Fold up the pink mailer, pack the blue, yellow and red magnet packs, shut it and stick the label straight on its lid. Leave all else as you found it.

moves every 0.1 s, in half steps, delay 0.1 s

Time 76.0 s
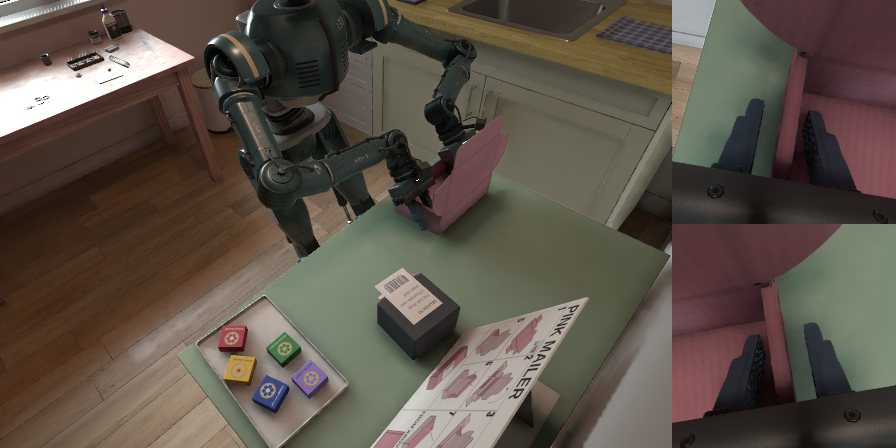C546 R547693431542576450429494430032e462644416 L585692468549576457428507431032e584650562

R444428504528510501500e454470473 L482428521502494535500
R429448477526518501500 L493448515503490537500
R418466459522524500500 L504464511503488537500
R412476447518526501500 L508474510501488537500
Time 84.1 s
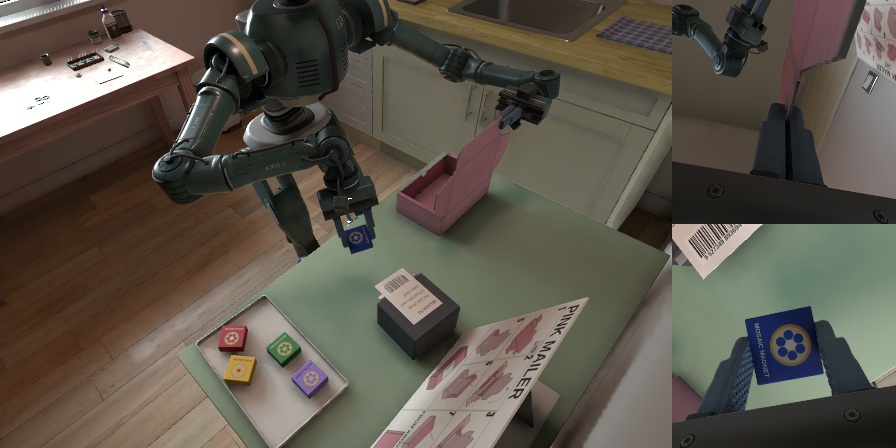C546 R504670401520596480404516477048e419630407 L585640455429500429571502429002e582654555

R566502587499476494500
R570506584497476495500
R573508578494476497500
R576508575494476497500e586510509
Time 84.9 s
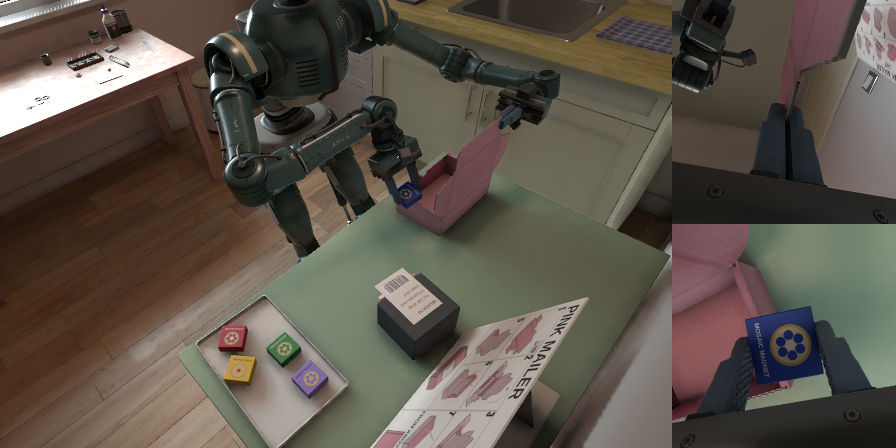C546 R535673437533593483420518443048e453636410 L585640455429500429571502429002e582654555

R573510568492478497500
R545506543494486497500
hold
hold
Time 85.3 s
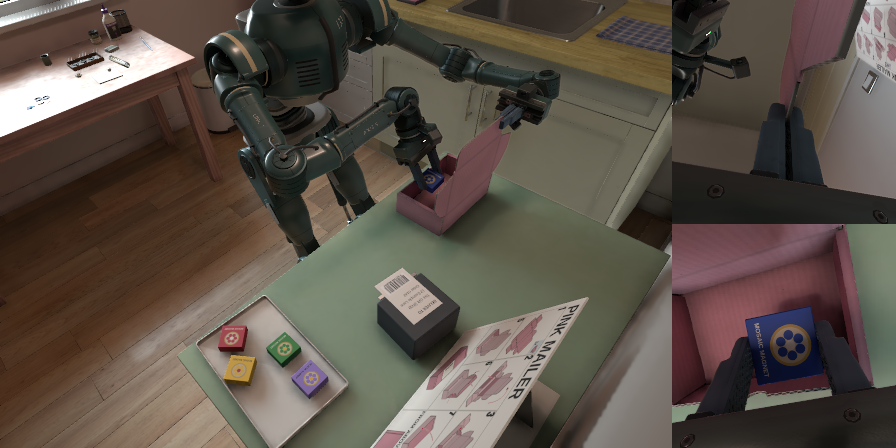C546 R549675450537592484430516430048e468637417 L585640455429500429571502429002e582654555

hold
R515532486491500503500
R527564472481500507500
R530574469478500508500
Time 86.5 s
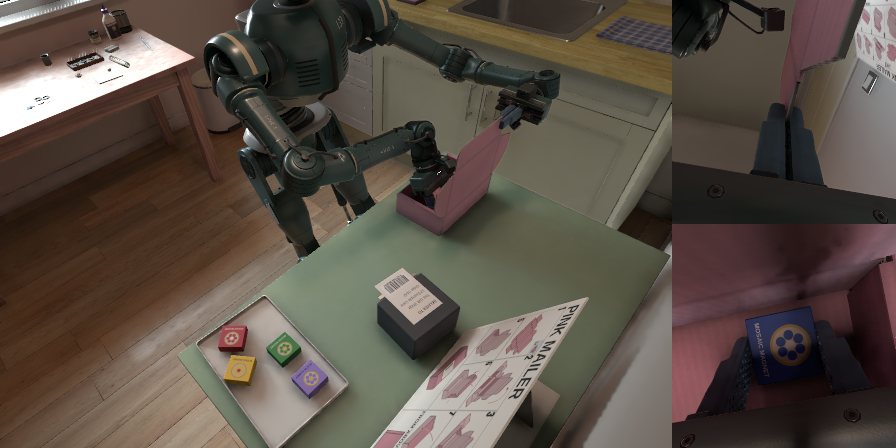C546 R558696442533589468429501429048e475643423 L585640455429500429571502429002e582654555

L495502503488500488500
R500502500 L493502507478500478500
L490502508472500473500
L492504509470500472500
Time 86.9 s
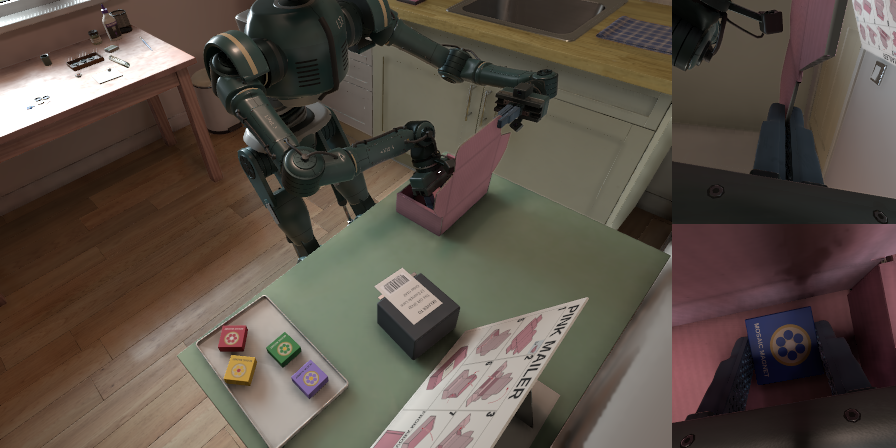C546 R558696442533589468429501429048e475643423 L583640456429500429570487430002e581655556

L493504507470500472500
L493506507470500472500
L493506507470500472500
L493506507470500472500
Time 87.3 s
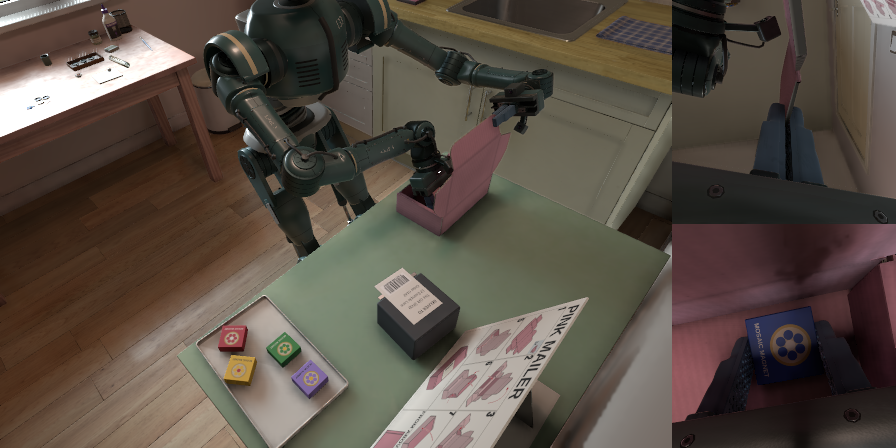C546 R558696442533589468429501429048e475643423 L581641458429500430564459435002e580658558

L493508507470500472500e494510509
L495508505470500472500
L495510505470500472500
L495510505470500472500
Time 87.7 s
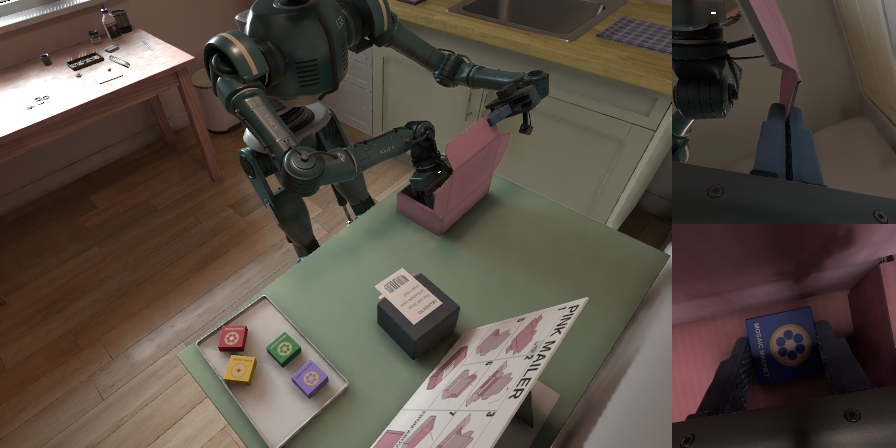C546 R558696442533589468429501429048e475643423 L580643460429500430553434446002e578660559

L495510505470500472500
L495510503470500472500
L495512503470500472500
L497512504472500473500
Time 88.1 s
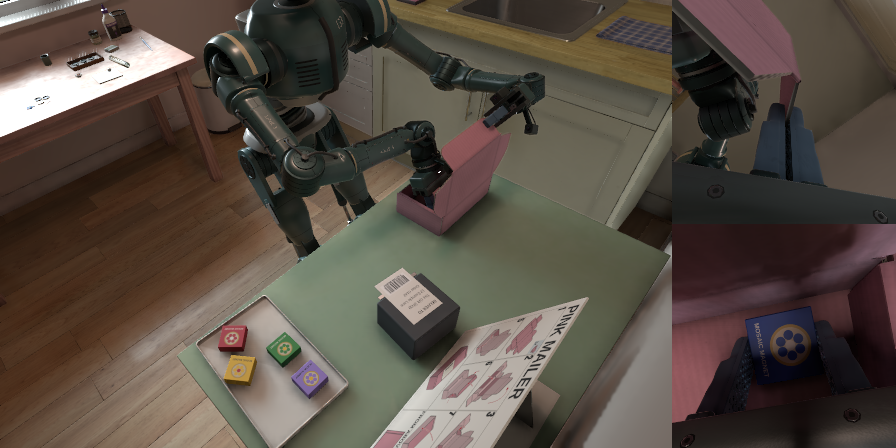C546 R558696442533589468429501429048e475643423 L579645461429500430537415462002e576663560

L498512502472500473500
L498512502470500472500
L498512502470500472500
L498512502472500473500
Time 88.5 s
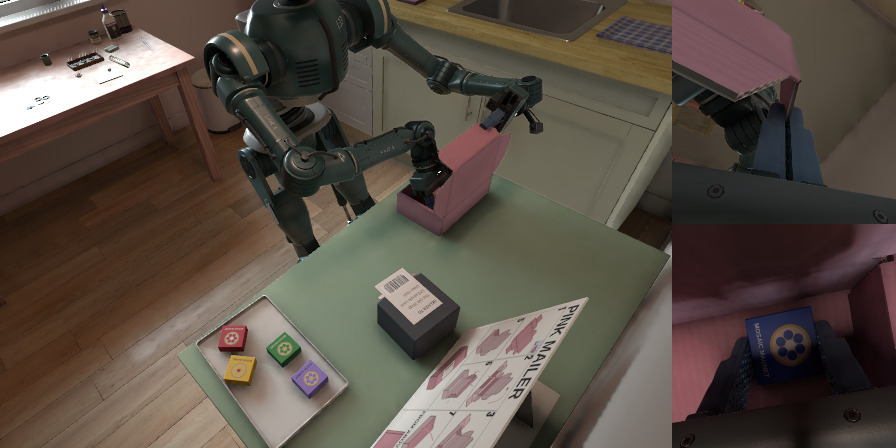C546 R558696442533589468429501429048e475643423 L578647462429500430519404481002e574666560

L500512500472500473500
L500512498472500473500
L500512498472500473500
L500512498470500472500
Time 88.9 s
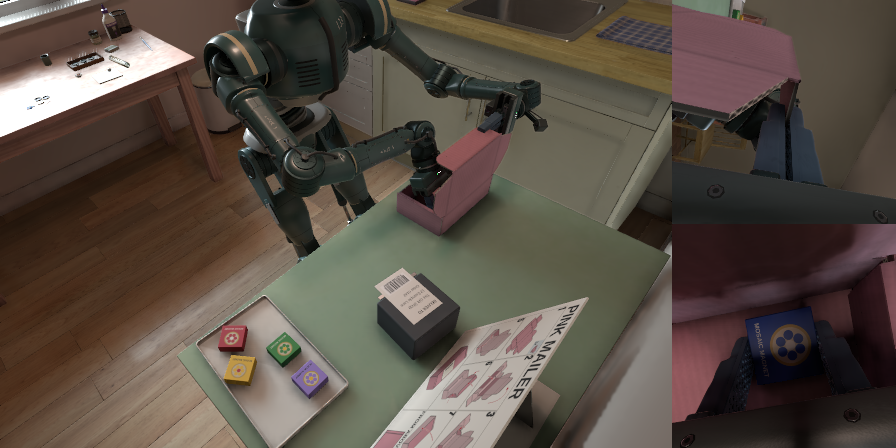C546 R558696442533589468429501430048e475643423 L578650462429500430501400499002e572668559

L500512498470498472500e494506499
L503512496470498472500
L503512496472500473500
L503510496472500473500
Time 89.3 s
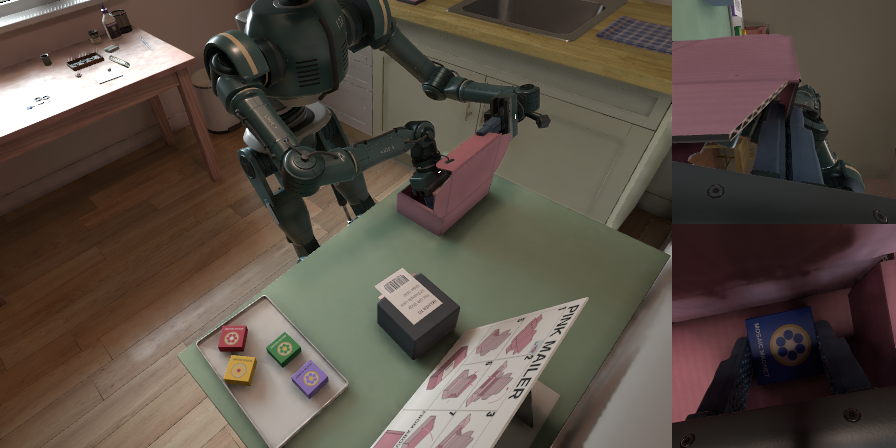C546 R558696442533589468429501429048e475643423 L578653462429500430479405522002e571669558

L505510495470500472500
L505510495470498472500
L505510495470498472500
L505508493470498472500
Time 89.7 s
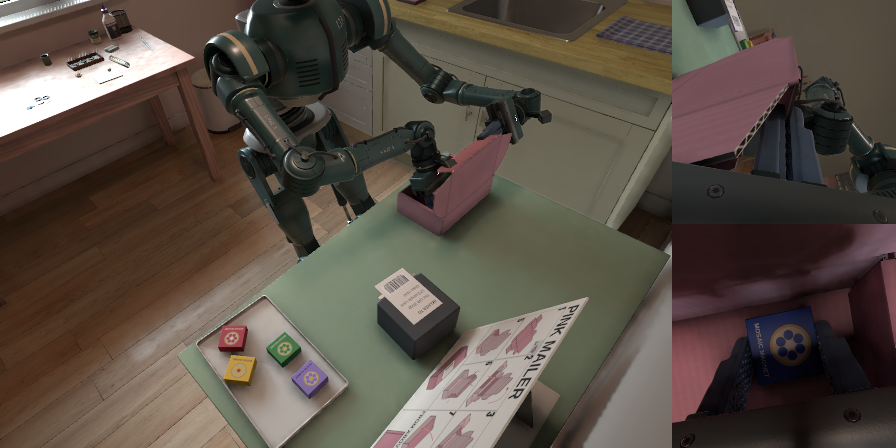C546 R558696442533589468429501429048e475643423 L579655461429500430463416538002e569670555

L507508493472500473500
L507506493474498475500
L505504495483498483500
hold
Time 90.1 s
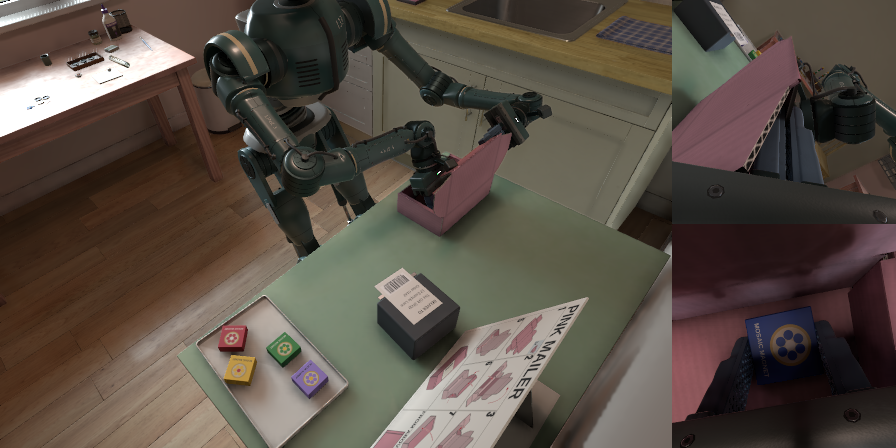C546 R558696442533589468429501429048e475643423 L580657460429500430446435554002e568671553

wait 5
L502498500
hold
hold
L500494502510500510500
L497492506520500522500
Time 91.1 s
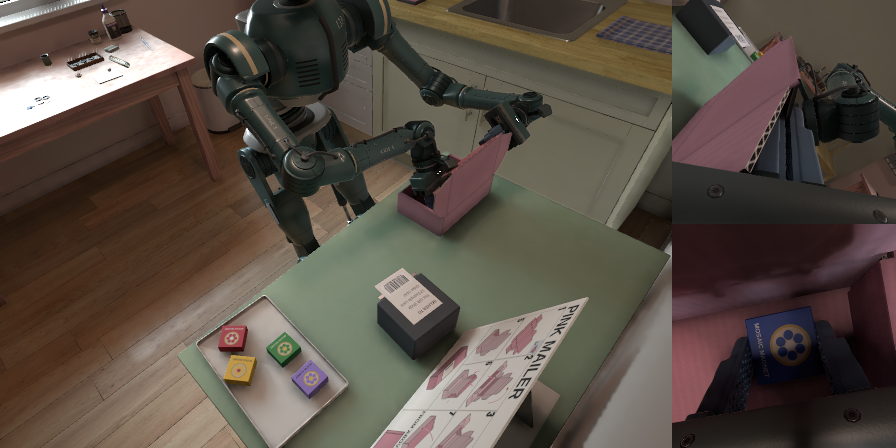C546 R558696442533589468429501429048e475643423 L580657460429500430446436555002e568671552

L495490507526500527500
L495488505526498527500
L495488505526500525500
L495488505526500527534e509494516
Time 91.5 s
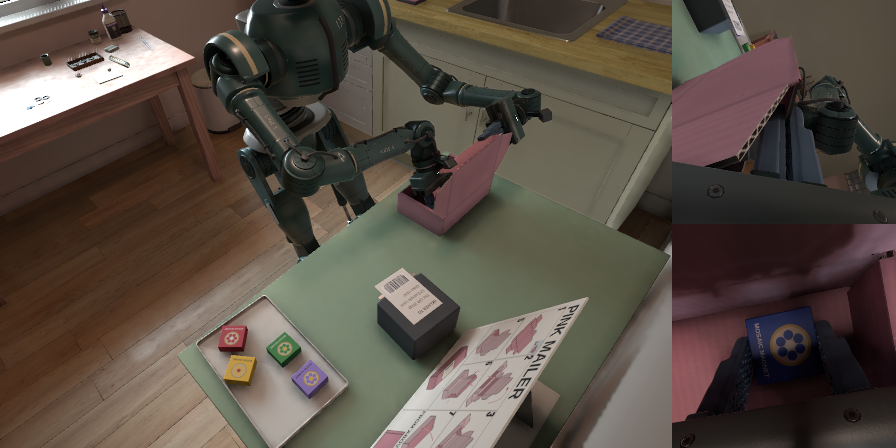C546 R558696442533589468429501429048e475643423 L579655461429500429461417539002e569671555

L495488503526500527500
L497486504526500525500
L498486502526500525500
L498488502526500527500
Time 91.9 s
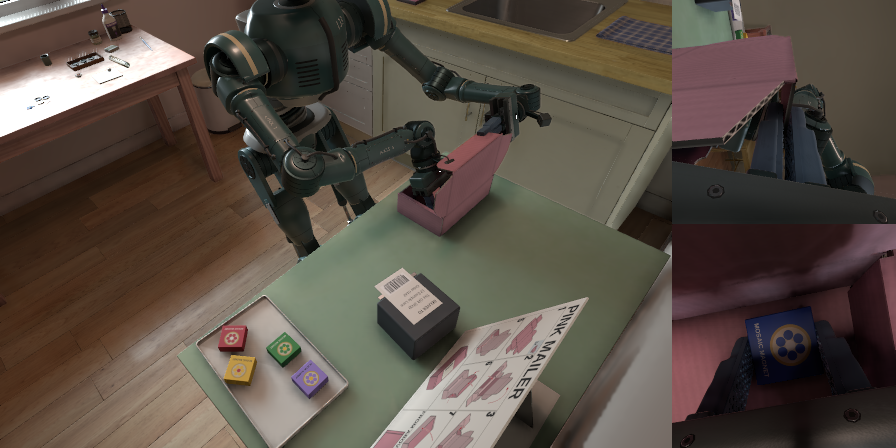C546 R558696442533589468429501429048e474643423 L578652462429500429479405521009e571669557

L498490502528500527500
R500502500500500502514 L500490502528500525500
L500490500528500525500
R498494502500500500500 L503488505528500527500
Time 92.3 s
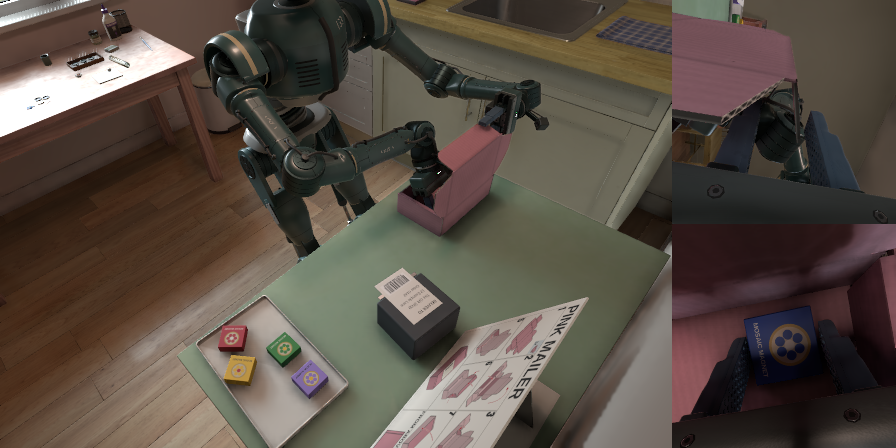C546 R558696442532589468429500429054e475643423 L578650462429500430496400503036e572668559

R485460514509500496500 L526488525526498527500
R473424528518500493500 L550492548526498527500
R464410532521500494500e469470470 L558492559528500527500
R457416525521502496500 L559492557526502525508
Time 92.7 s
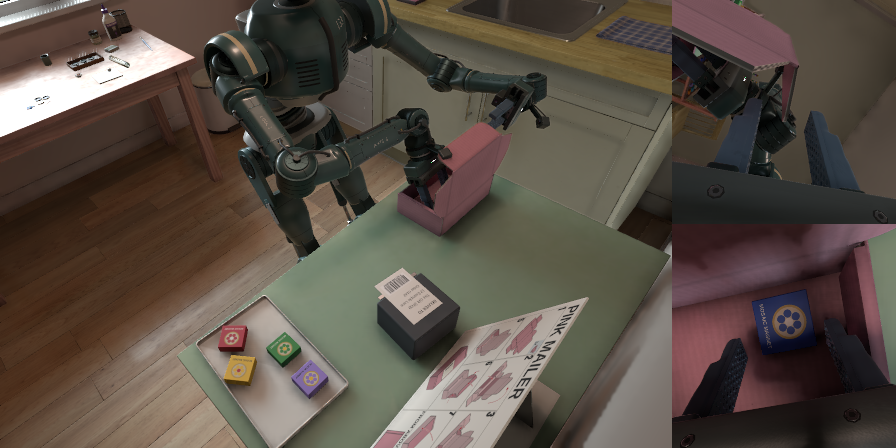C546 R555688445535590474429507430062e472641420 L583648467430500429517403484036e575665563

R443442490517508497500 L557494553518504511500
R429472455514514501500 L552498548509506497500
R423490433510518502500 L533498530497508483500
R421498429508520501500 L512502512487510473500
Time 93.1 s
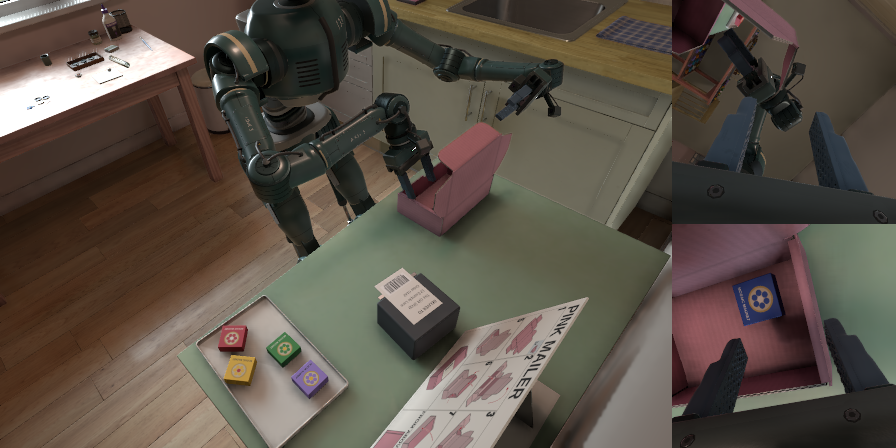C546 R540675442535592484425518436062e460637413 L596646480427503431524408470044e579659566

R422500427508520501500e405492477 L504504503481510468500
R424500427508518503500e406484481 L502504500479510468500
R424500427508518503500 L504502501479508468500
R426502428506518503500 L504502501481508468500
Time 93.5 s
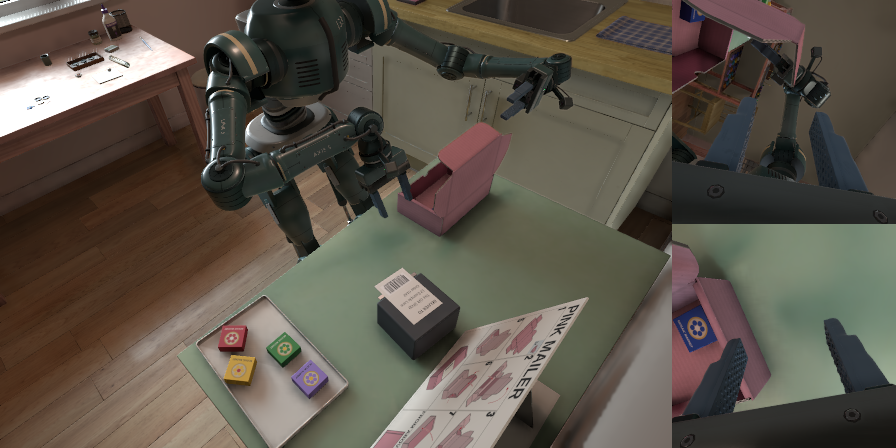C546 R524675426532594484417520448062e439635407 L597647481424512436500402482044e581656563

R424504427501518504500 L504502501481510468500
R426504428499518504500 L504504501481510468500
R426506428497520506500 L504504503481508468500e506490501
R426508428493520505500 L502502502481508470500
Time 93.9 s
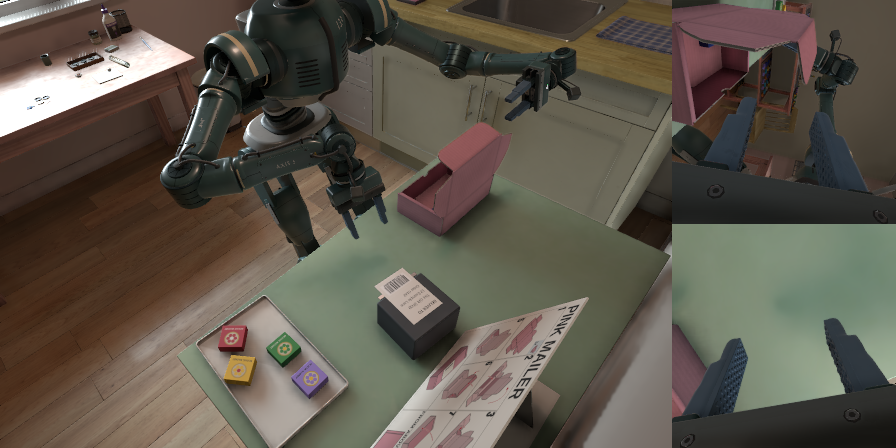C546 R507676410527594482410518461062e421633407 L598648481424521438475403497044e582654561

R426508426493520505500 L504502501481510470500
R426508428493518507500 L504502501481510468500
R426508426493518507500 L504504501481508468500
R426508428493518505500 L504504503481508468500
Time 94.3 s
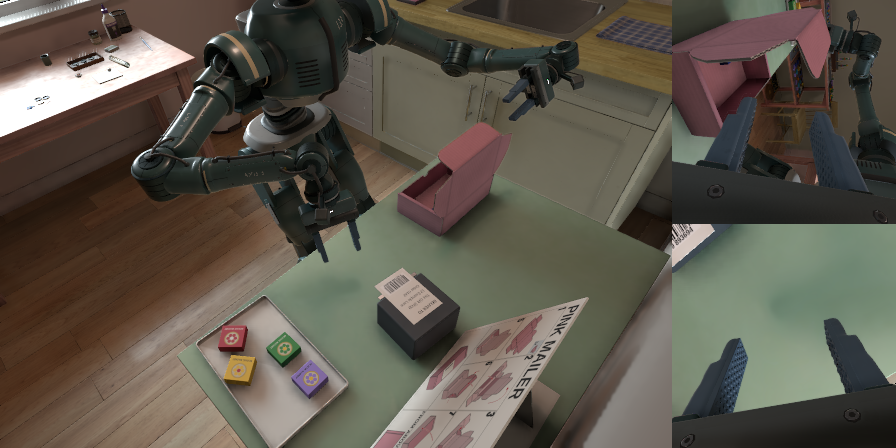C546 R491677394520594473404513473062e407630410 L599648481426530440453413513044e583652560

R426510428493520505500 L502502500481510468500
R426510428493520507500 L504502501481510468500
R426508428493520507500 L504502501481508470500
R426508428491518504500 L504502503481508470500
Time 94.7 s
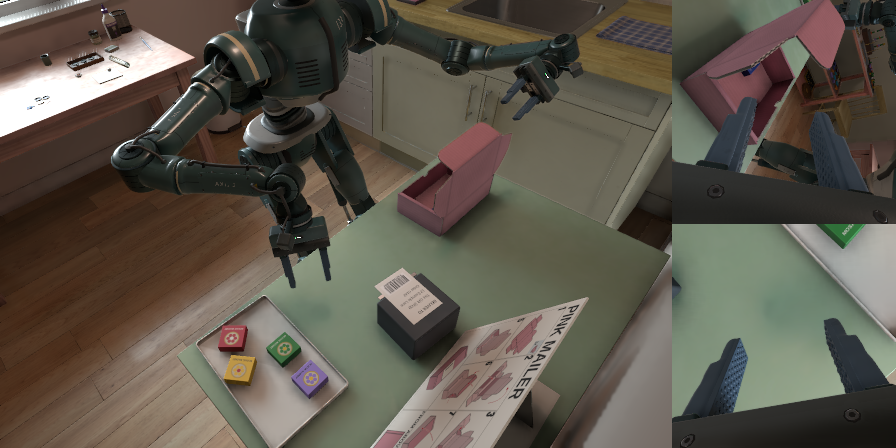C546 R475680378512593466401508487062e397627414 L600649482431539440435429528044e584651561

R424508425491518504500 L504504503481510468500
R424510425493520507500 L504504501481510468500
R428508428493520507500e487486506 L502502500481508470500
R428508428493518505500 L504502501481508470500e499500518
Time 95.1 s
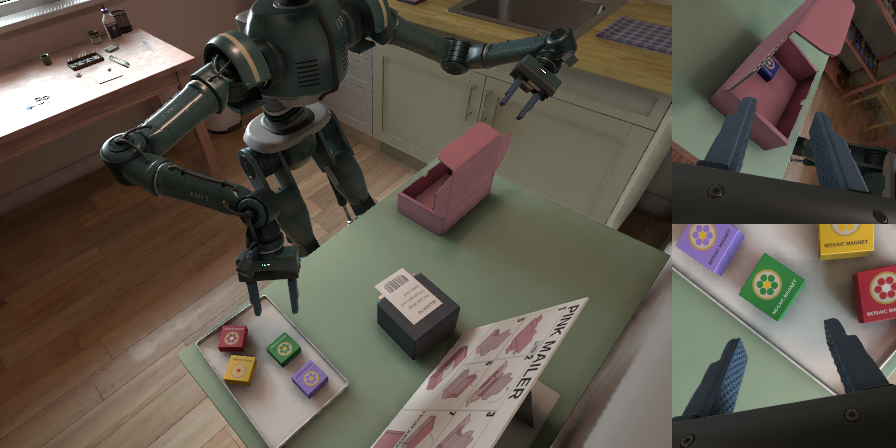C546 R459682361503592460400503501062e391624417 L600649482437546438423451542044e583652563

R426506428493518505500 L504502501481508468500
R429508434493518505500 L502502500483508470500
R456506460495510503500 L502502502489506482500
R486500485498504502500
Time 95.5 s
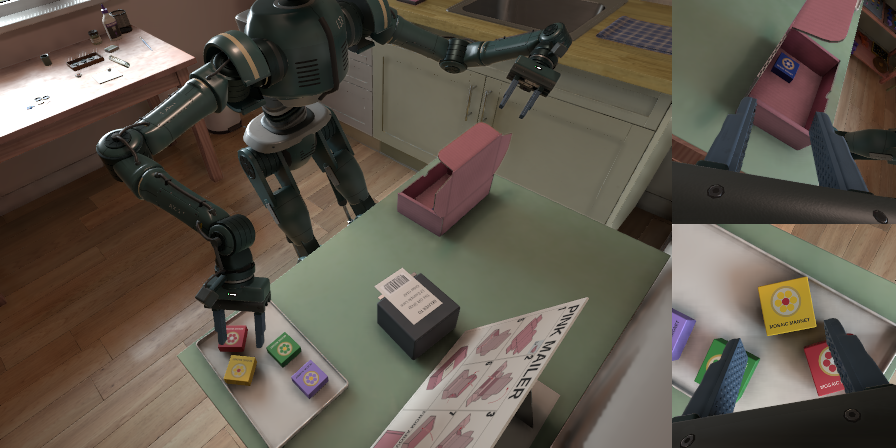C546 R444683346494590456401501514062e390623418 L601650482444551435418475551044e583652566

hold
hold
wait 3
L498500498
hold
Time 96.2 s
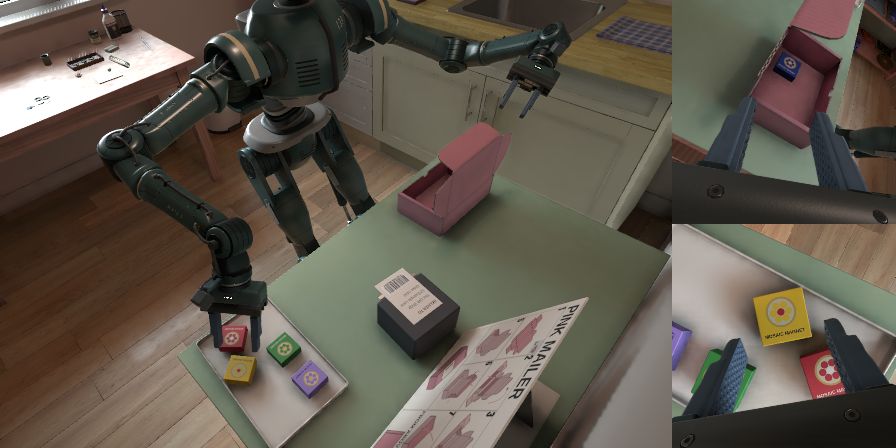C546 R444683346493589455401500515062e390623418 L601650482444551435418476552044e583652567

hold
hold
R500520490500500500504 L502502502490504486500
R498540479 L504504503483508472500
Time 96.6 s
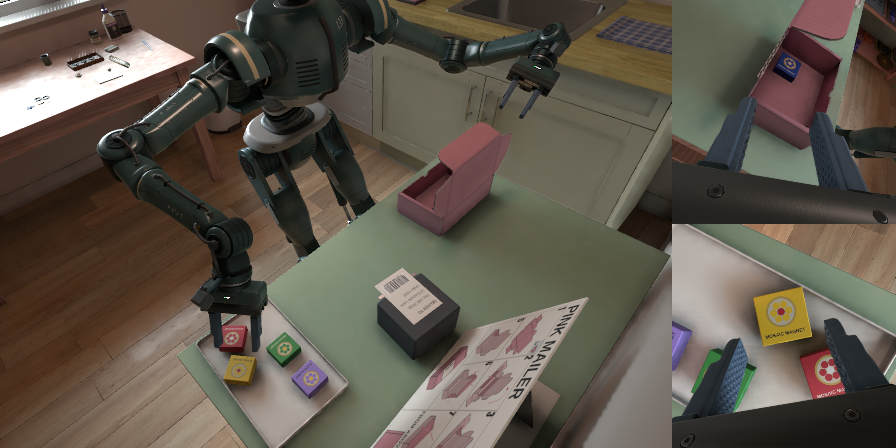C546 R444683346494589455401500515062e390623418 L601650482444551435418476552044e583652567

R496546477 L504504501481510468500
R498540479 L504502501481508468500
R497534483 L504502503481508468500
R498530487500500500480 L502502502481510470500
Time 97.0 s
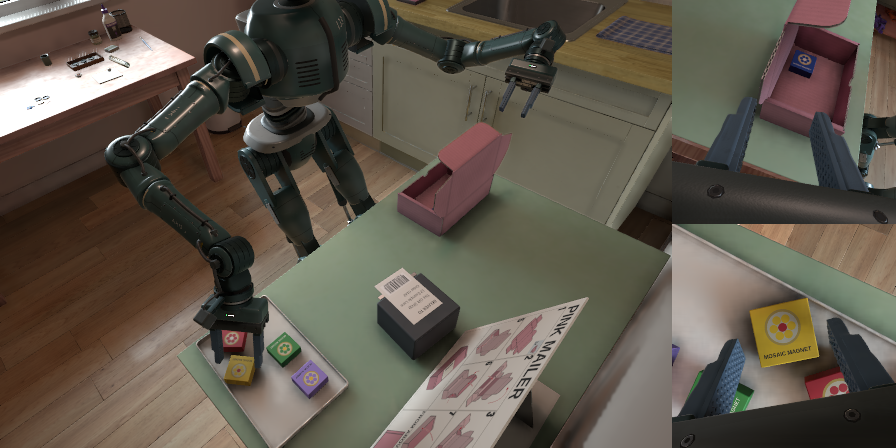C546 R443692341494589456401500515066e394626416 L602651482452554431419501558044e582654570

R497516491 L504502501479510470500
L504502501481508470500
R500500500 L502502500489504482500
L500502500497502493500
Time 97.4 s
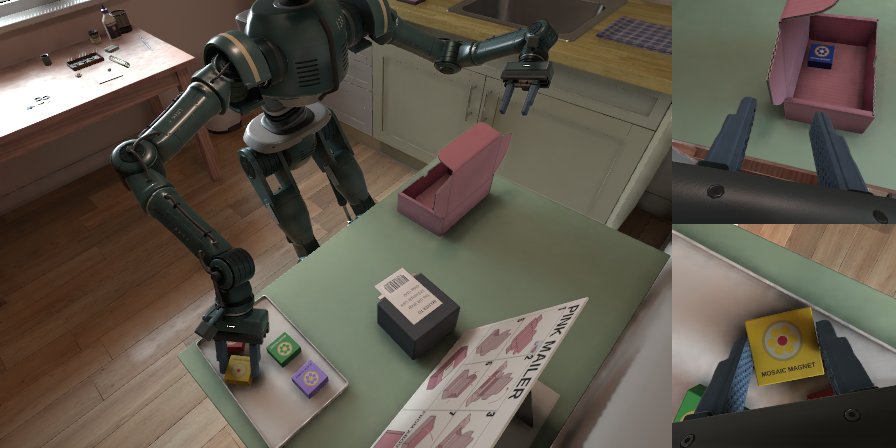C546 R443696339493589456401500515050e395628415 L602651483458554427425525561044e580656573

hold
hold
hold
hold
R510464522 L500500500492504486500
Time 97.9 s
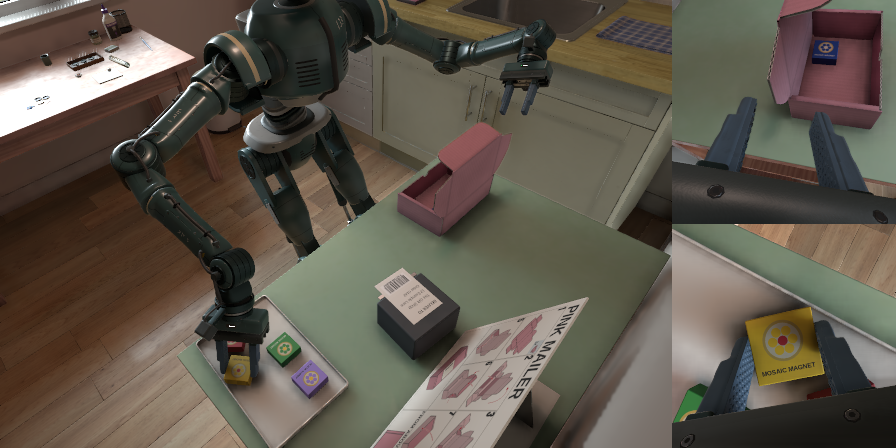C546 R443696339494589456401500515048e395628415 L602651483461554426427531561044e580656574

R522434547500496500500 L502502498489508474500
R539440564502492498500 L503504494502506476500
R559466570507488495500 L504506487521500485500
R570484572509486496500 L503506482531494496500
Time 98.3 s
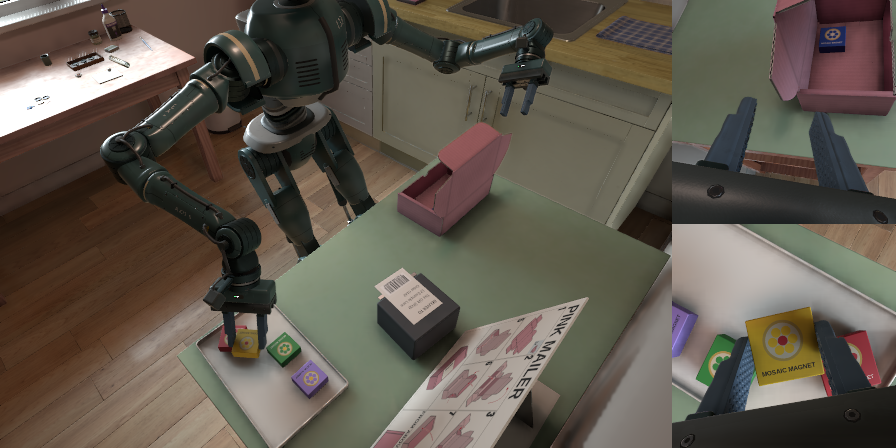C546 R448686348495590456401501512048e391624417 L603652482465557426435542563044e580656574

R574488572507484495500 L501506484534492502500
R576488575507484495500 L501504486535492506500
R574490574507484495500 L501504486537490509500
R574490574507484495500 L501504486537490509500
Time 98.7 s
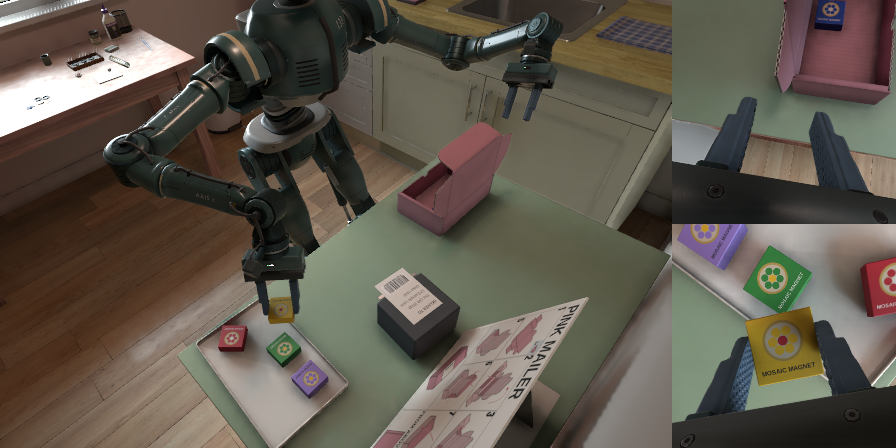C546 R465682366504592461400504500048e393625416 L603653478468576443431522569044e584650566

R574488574507484495500 L499504484537492507500
R572488572507484495500e533506484 L499504484535492506500e513454452
R574490572507484493500 L499504486533492506500e513448462
R572490572507484495500 L501502494520494504500e508466479
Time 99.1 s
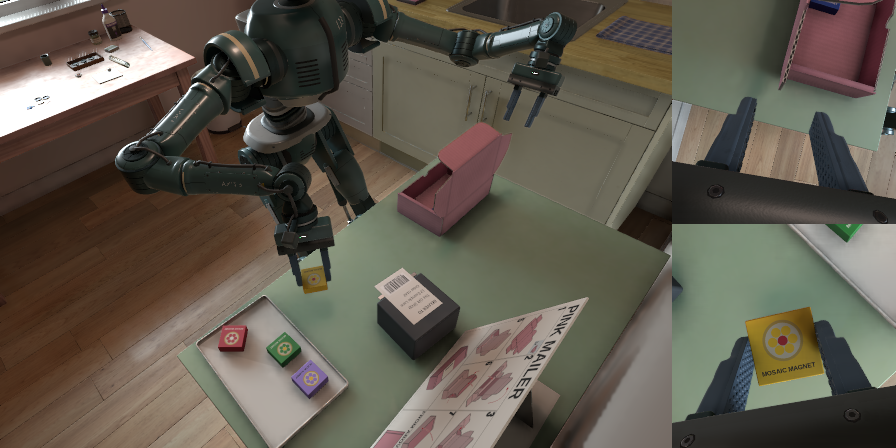C546 R481680382512594467401508487048e399627413 L603654475466587464426499567044e587641554

R572490572507484495500 L500500498506498501500
R574488574507484495500
R574488574507484495500
R574488572507484495500
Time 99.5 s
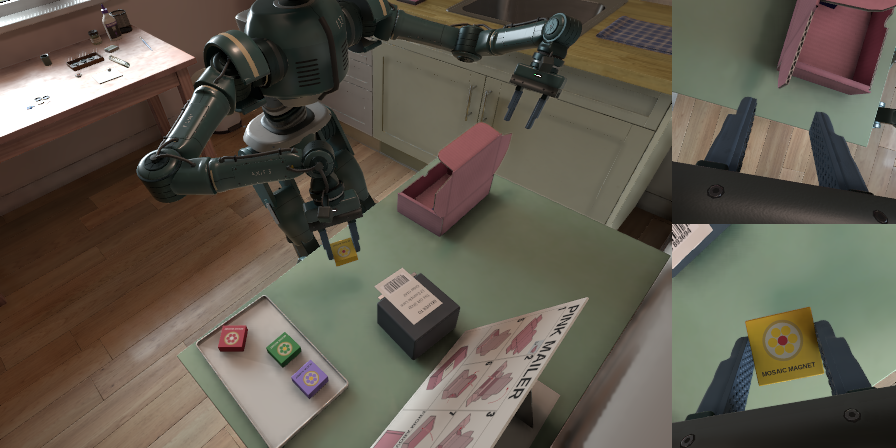C546 R497677399519594473404513476048e410630410 L603654474466588468425494565044e588637551

R572490572507484495500
R574492572505484495500e571510490
R576492573503484494500
R576494573501484496500
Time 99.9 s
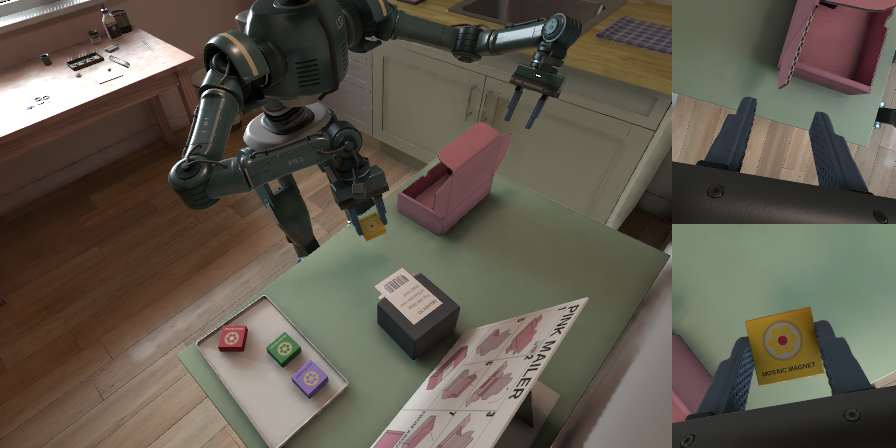C546 R513675415525595480408517465048e425633407 L603654474466588468425494565044e588637551

R575498570498484498500
R577500569496484497500
R577500569496484497500
R577500571496484497500e590500520
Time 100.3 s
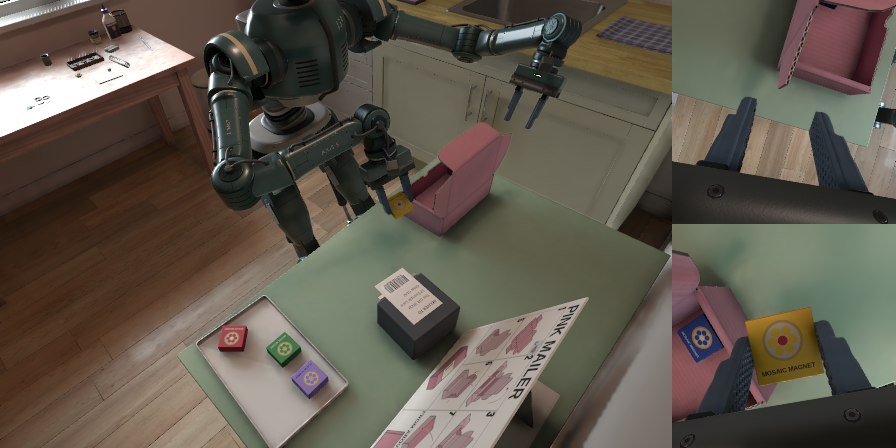C546 R529675430529594482413518454048e444636408 L603654474466588468425494565044e588637551

R577500571494484497500
R577500569494484497500
R577500569496484499500
R577500569496484499500
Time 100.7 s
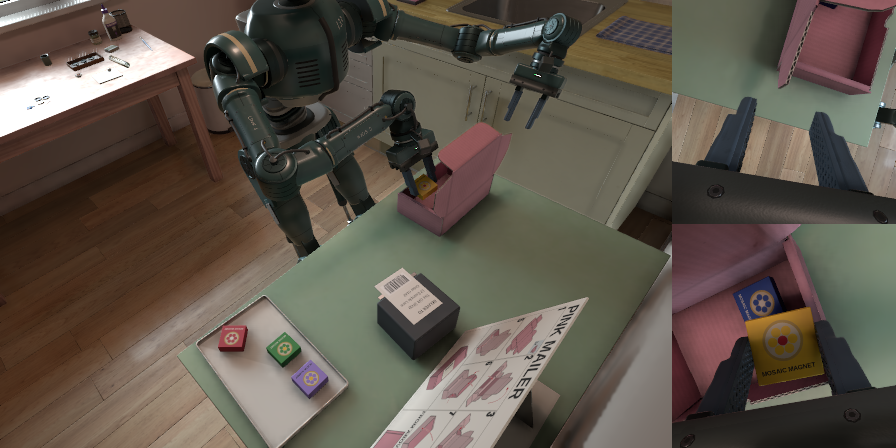C546 R546675446532593482419517444048e463637414 L603654474466588468425494565044e588637551

R577500569494484497500
R575500570494484497500e574490552
R569500565496486497500e566486551
R545500541498492498500
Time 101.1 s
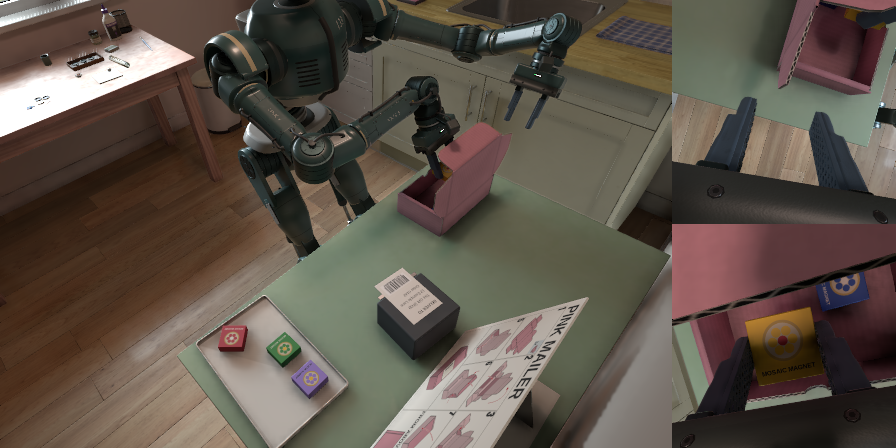C546 R562675461535592483427516434048e481636425 L603654474466588468425494565044e588637551

R516500513
R500498500500498498500
hold
hold
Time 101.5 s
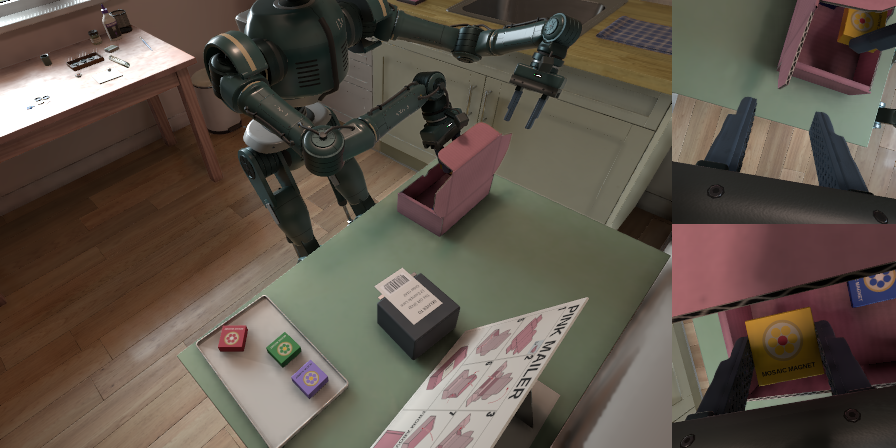C546 R566675464537592483429516432048e486635429 L603654474466588468425494565044e588637551

R513534484489500502500
R526564470481502507500
R530574467478502508500
R530566471481500507500
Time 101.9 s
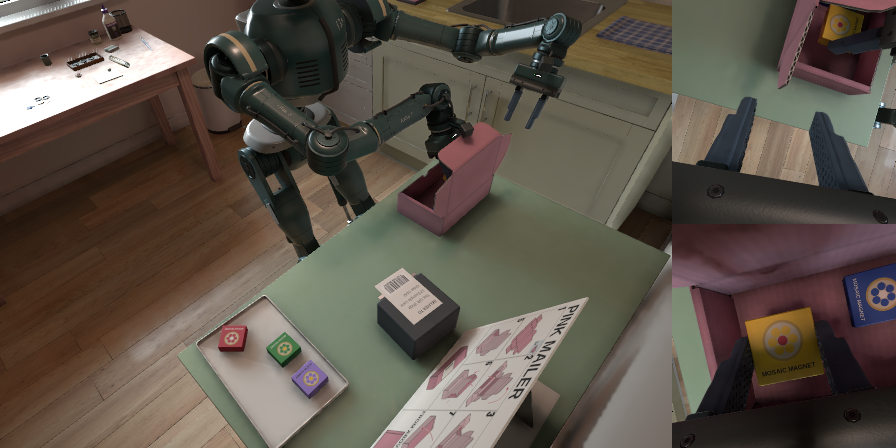C546 R570684460533591475428508431048e488637432 L603654474466588468425494565044e588637551

R523554476487500504500
R515538482
R508522491
R502510498498500498514
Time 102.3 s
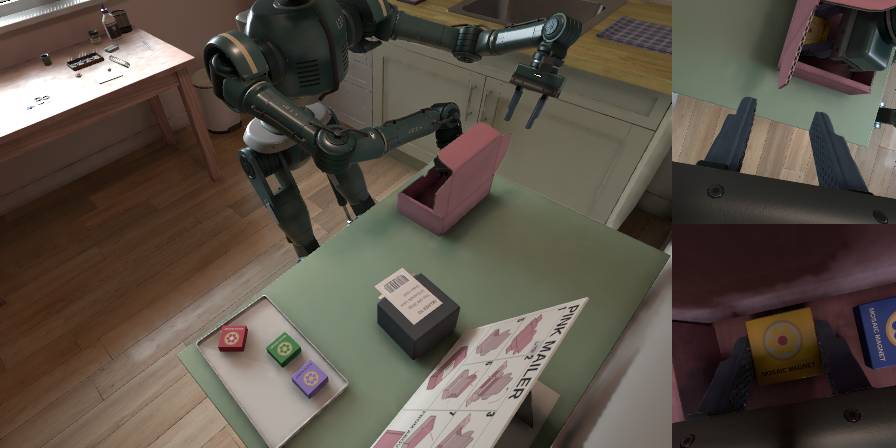C546 R574695456531589468427500431048e491640437 L603654474466588468425494565044e588637551

R500504500
R500500500500500500500
hold
hold
